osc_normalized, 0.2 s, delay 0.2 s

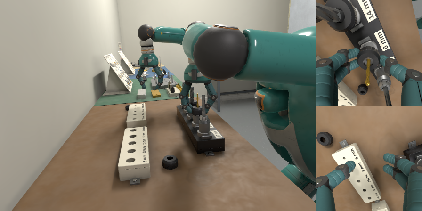R 508 -374 989, -1 1 -100, -94 35 1, 50, tips 0 -34 145, 12 33 146, -12 33 147. L 371 -41 961, 2 1 -100, -85 52 -1, 32, tips 0 25 145, 12 -24 146, -12 -24 146. Base. Camera 541 636 1175, -6 -96 -27, -99 8 -7

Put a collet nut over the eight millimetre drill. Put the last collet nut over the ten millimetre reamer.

[0.220, -0.159, -0.130, -0.003, 0.006, 0.219, 0.20, 0.000, 0.000, 0.000, 0.000, 0.000, 0.000, 0.000, 0.000, 0.000, 0.000, 0.000, 0.000, -0.001, -0.001, -0.051, 0.73, 0.000, 0.000, 0.000, 0.000, 0.000, 0.000, 0.000, 0.000, 0.000, 0.000, 0.000, 0.000]
